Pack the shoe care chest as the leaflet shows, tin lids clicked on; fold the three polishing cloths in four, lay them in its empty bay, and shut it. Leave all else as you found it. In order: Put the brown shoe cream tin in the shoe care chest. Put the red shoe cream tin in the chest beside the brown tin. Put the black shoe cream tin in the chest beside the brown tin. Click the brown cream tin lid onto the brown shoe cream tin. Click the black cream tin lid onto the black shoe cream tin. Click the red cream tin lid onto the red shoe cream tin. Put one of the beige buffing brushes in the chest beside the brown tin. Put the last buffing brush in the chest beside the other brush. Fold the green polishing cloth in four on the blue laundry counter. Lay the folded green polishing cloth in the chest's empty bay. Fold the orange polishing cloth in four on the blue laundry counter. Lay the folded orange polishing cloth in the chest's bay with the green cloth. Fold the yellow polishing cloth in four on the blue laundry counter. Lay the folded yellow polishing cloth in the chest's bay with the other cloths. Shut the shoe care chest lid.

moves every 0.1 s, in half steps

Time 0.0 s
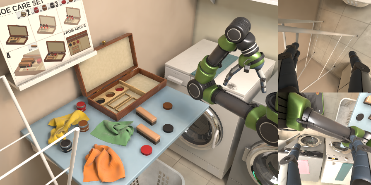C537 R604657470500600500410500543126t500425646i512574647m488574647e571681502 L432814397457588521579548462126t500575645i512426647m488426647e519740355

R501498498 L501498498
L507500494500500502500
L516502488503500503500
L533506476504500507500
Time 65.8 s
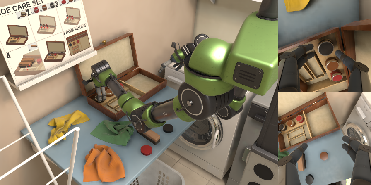C537 R537689555463586536585514551089t500446646i512553647m488553647e607709499 L444719541495599511462487592055t500537645i512464647m488466646e505684452

R498548457470532487500t500511500i500489500m500489500 L502448432514522507500i500501500
R498548457470532485500t500504500i500497500m500497500 L504454421515528511500
R498550457470530485500t500517498i500487499m500487499 L501462419516530515500
R499548459470530487500t500503500i500498500m500498500 L501470428512532518500
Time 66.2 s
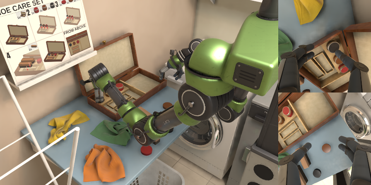C537 R537698548477594526594513533065t500460645i512542647m488542647e608710496 L444712529491597521477477595055t500537645i512464647m488465646e508692442

R497546462472528486500t500518498i500485499m500485499 L501474436511534522500
R499548463472528486500t500495500i500502500m500502500 L500480447508534523500
R499550463472528486500t500495500i500502500m500502500 L499484453506534525500
R500554465474526488500 L498484455504534526500
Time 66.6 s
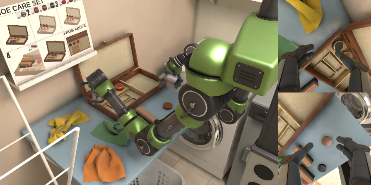C537 R537706542488598513598510515063t500459645i512540647m488540647e608710493 L443708520482594529500471596055t500537645i512464647m488465646e510697434

R498558467478524487500 L498484455504536526500
R498562474483520488500 L498484455504534526500
R499566478487516489500 L498486455504534526500
R498560484490512492500 L498486455504534526500
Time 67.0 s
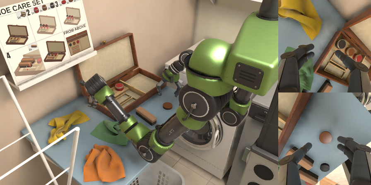C537 R537717537497600504600503503067t500457645i512541647m488541647e611711490 L443706513474590535523471593055t500537645i512464647m488465646e512700429

R499552486492510494500 L498484455505536528500
R500540490495506495500 L498486457504534526500
R500528492497504497500 L498486457504534526500
R501516496498502499500 L498486457504534526500
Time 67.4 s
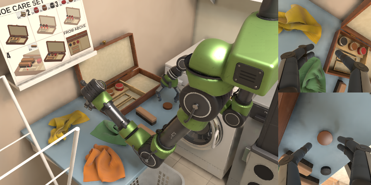C537 R537724535500600501600500499067t500457645i512541647m488541647e613711488 L442704506469585543546474585055t500537645i512464647m488465646e513702424

L498486455504534526500
L498484455504534526500
L498484455504534526500
L498486455504534526500
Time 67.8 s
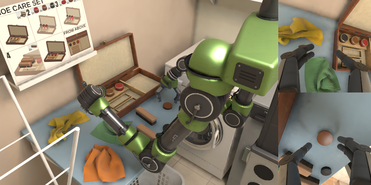C537 R537724535500600500600500498067t500457645i512541647m488541647e613711488 L441701499466578552565480573055t500537645i512464647m488465646e514703420

L498486455505536528500
L496486456504536526500
L496486458504534526500
L497486460506530523500
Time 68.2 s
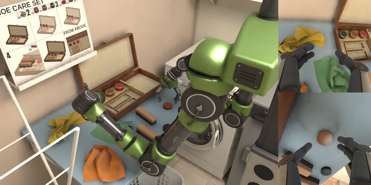C537 R537724535500600500600500498067t500457645i512541647m488541647e613711488 L440699492465572561581490558055t500537645i512464647m488465646e513704416

L498488466505528521500
L497490472504520516500
L500492482500514510500
hold
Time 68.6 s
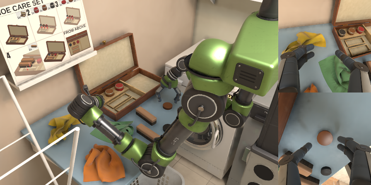C537 R537724535500600500600500498067t500457645i512541647m488541647e613711488 L440697488466567566588496548055t500537645i512464647m488465646e512704414

hold
L501498498
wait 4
R500500500 L502498501
hold
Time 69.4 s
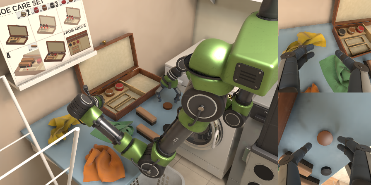C537 R537724535500600500600500498067t500457645i512541647m488541647e613711488 L440697487467567566588497548055t500537645i512464647m488465646e512704414

hold
hold
R502500500
R502504500
R502508500
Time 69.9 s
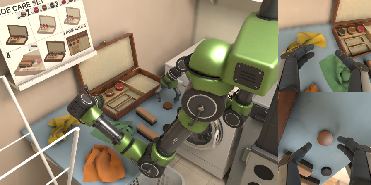C537 R536725535500600500600500498067t500457645i512541647m488541647e613711488 L440697488467567566588497548055t500537645i512464647m488465646e512704414

R502512501
R502514501
R504514501
R502514500
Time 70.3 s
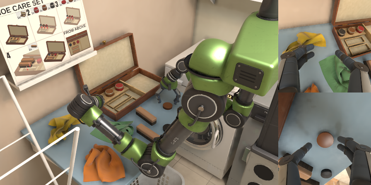C537 R536727536500600500600500498067t500457645i512541647m488541647e614711487 L440697488467567566588497548055t500537645i512464647m488465646e512704414

R502514500
R502514500
R502514500
R502514500
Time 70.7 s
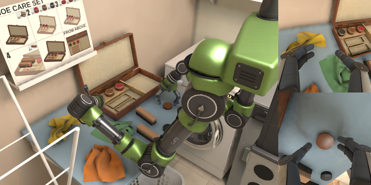C537 R537730536500600500600500498067t500457645i512541647m488541647e615711486 L440697488467567566588497548055t500537645i512464647m488465646e512704414

R502514500
R502512500
R502512500
R502510500
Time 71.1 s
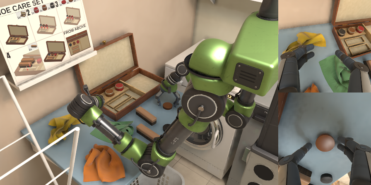C537 R537732536500600500600500498067t500457645i512541647m488541647e616711486 L440697488467567566588497548055t500537645i512464647m488465646e512704414

R502510500
R502510500
R502508500
R502506500
R502498500
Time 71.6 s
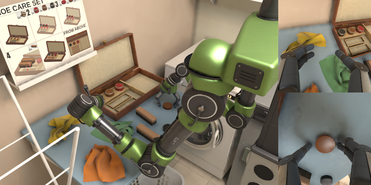C537 R537733536500600500600500498067t500457645i512541646m488541646e616711485 L440697488467567566588497548055t500537645i512464647m488465646e512704414

hold
Ri500501500m500501500
hold
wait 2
Rt500505500i500495500m500495500
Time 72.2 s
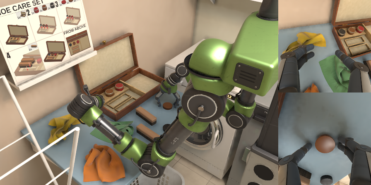C537 R537733536500600500600500498068t500457645i512542646m488542646e616711485 L440697488467567566588497548055t500537645i512464647m488465646e512704414

hold
Rt500505500i500495500m500495500
Rt500505500i500495500m500495500
Rt500505500i500495500m500495500
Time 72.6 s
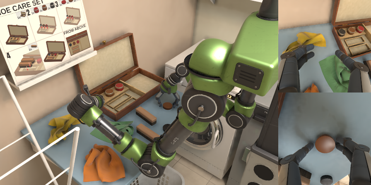C537 R537733536500600500600500498057t500462645i512537646m488537646e616711485 L440697488467567566588497548055t500537645i512464647m488465646e512704414

Rt500505500i500495500m500495500
Rt500505500i500495500m500495500
Rt500505500i500495500m500495500
Rt500499500i500495500m500501500
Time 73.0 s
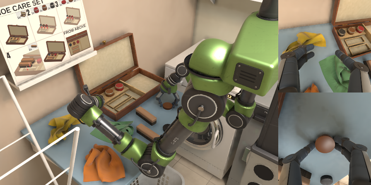C537 R537733536500600500600500498049t500467645i512532647m488533647e616711485 L440697488467567566588497548055t500537645i512464647m488465646e512704414

Rt500502500i500499500m500498500
Rt500511498i500493499m500492499
Rt500520495i500488497m500485497
Rt500523493i500484496m500483496
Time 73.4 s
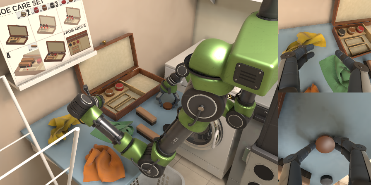C537 R537733536500600500600500498046t500469645i512531647m488533647e616711485 L440697488467567566588497548055t500537645i512464647m488465646e512704414

Ri500484496m500482496
Rt500521493i500482495m500480495
Rt500521494
hold
hold
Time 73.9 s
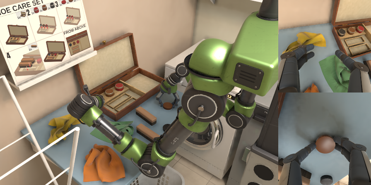C537 R537733536500600500600500498045t500470645i512531646m488533647e616711485 L440697488467567566588497548055t500537645i512464647m488465646e512704414

R500492500
R500482500
R498464500
R497448503
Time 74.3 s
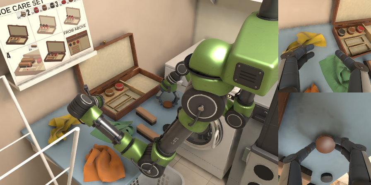C537 R536730536500600500600500498045t500470645i512531646m488533647e615711486 L440697488467567566588497548055t500537645i512464647m488465646e512704414

R489436505500500498500
R477434508
R456444513
R434456518
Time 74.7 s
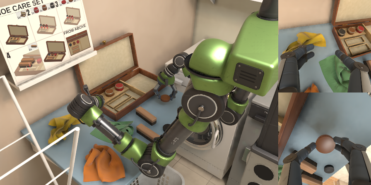C537 R531720538501600500600499498045t500470645i512531646m488533647e608710492 L440697488467567566588497548055t500537645i512464647m488465646e512704414

R409470524
R389480526
R377486529
R374488530
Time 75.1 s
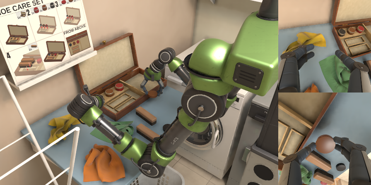C537 R513717542501600499600499498045t500470645i512531646m488533647e594706500 L440697488467568566588497548055t500537645i512464647m488465646e512704414

R372486533
R372486533
R372486531
R374488532
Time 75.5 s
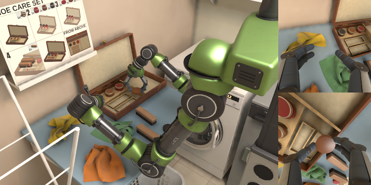C537 R491715548502600499600498498045t500470645i512531646m488533647e577698508 L440697488467568566588497548055t500537645i512464647m488465646e512704414

R375490530
R382494530
R393498527
R407502524
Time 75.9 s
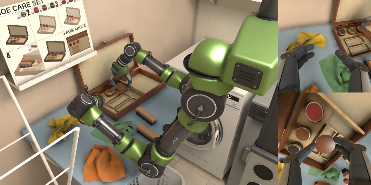C537 R471714552502600499600498498045t500470645i512531646m488533647e562686513 L440697488467567566588497548055t500537645i512464647m488465646e512704414

R419508523
R427512522
R441516520
R455516517
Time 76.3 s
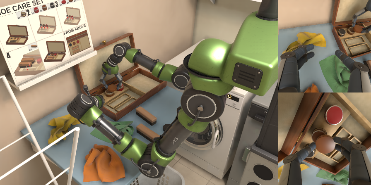C537 R459716556501600499600499498045t500470645i512531646m488533647e553676517 L440697488467567566588497548055t500537645i512464647m488465646e512704414

R472514513
R486508510
R495504505
hold
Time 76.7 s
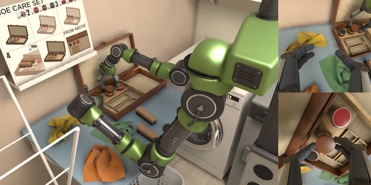C537 R456718557501600500600499498045t500470645i512531646m488533647e550671518 L440697488467567566588497548055t500537645i512464647m488465646e512704414

hold
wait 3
R502500500500500502500
R502504501
R502508501
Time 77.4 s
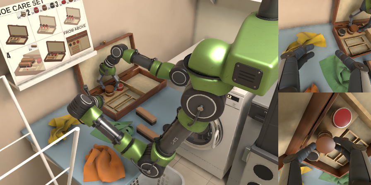C537 R456719558500600500600500498045t500470645i512531646m488533647e550672518 L440697488467567566588497548055t500537645i512464647m488465646e512704414

R502510501
R500510502500500502500
R500508502
R502504501
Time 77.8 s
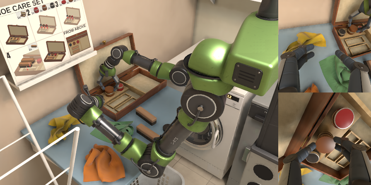C537 R455721558500600500600500498045t500470645i512531646m488533647e550672518 L440697488467567566588497548055t500537645i512464647m488465646e512704414

hold
hold
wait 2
Rt500524492i500479494m500477493
R504500501t500531488i500474491m500471491
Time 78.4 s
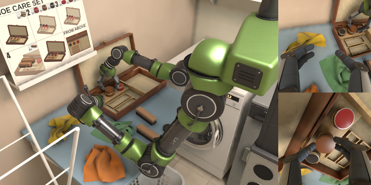C537 R455721558499600500600501498045t500470645i512530646m488533646e551672518 L440697488467567566588497548055t500537645i512464647m488465646e512704414

Rt500532488i500473491
R504502501500500498500m500471491
R504504501
R504506501
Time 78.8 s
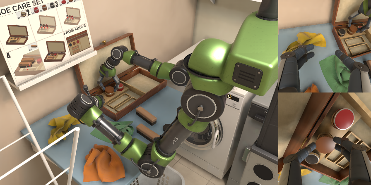C537 R456721559500600500600500498044t500470645i512530646m488533646e550671519 L440697488467567566588497548055t500537645i512464647m488465646e512704414

R504506499
R504506499
R504508499
R502510500
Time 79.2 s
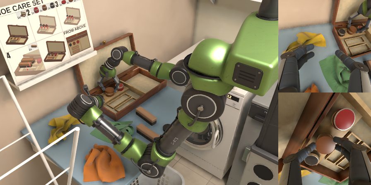C537 R456722559500600500600500498044t500470645i512530646m488533646e550671519 L440697488467567566588497548055t500537645i512464647m488465646e512704414

R502510500
R504512499
R504498499
hold
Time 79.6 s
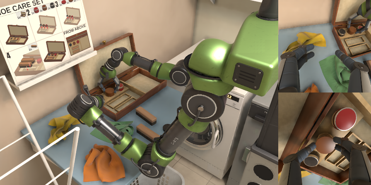C537 R456723559500600500600500498044t500470644i512530646m488533646e550671519 L440697488467567566588497548055t500537645i512464647m488465646e512704414

hold
hold
hold
hold
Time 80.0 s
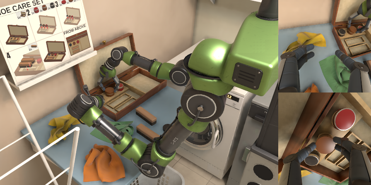C537 R456723559500600500600500498044t500470644i512530646m488533646e550671519 L440697488467567566588497548055t500537645i512464647m488465646e512704414

R504500499
R502506500
R502512500
R502516500
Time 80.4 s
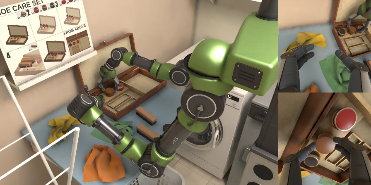C537 R455724559500600500600500498044t500470644i512530646m488533646e550671519 L440697488467567566588497548055t500537645i512464647m488465646e512704414

R504516499
R504520499
R504524499
R504528499
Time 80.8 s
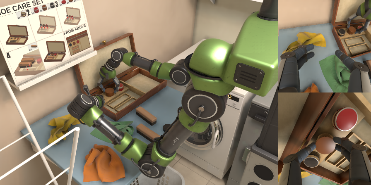C537 R455724559500600500600500498044t500470644i512530646m488533646e550671519 L440697487467567566588497548055t500537645i512464647m488465646e512704414

R504530499
R504532499t500533486m500472492
R504532499
R504534499
